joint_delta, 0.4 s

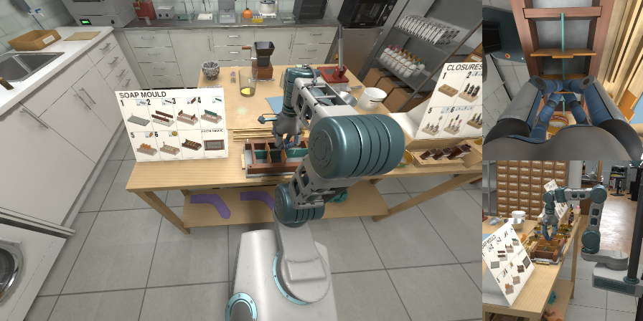R joints -13 -1 -12 118 13 75 35, 482 66 114, 0 -6 -100, 83 -56 3, 5, tips 0 -11 157, 11 0 157, 0 14 156, -14 0 157. Torso joints 521. Base. Camera 13 174 605, 59 9 -80, 15 -99 0

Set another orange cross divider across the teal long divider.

R501507502515478483514495t501514491i486500492m505485492r515500492 B500500500
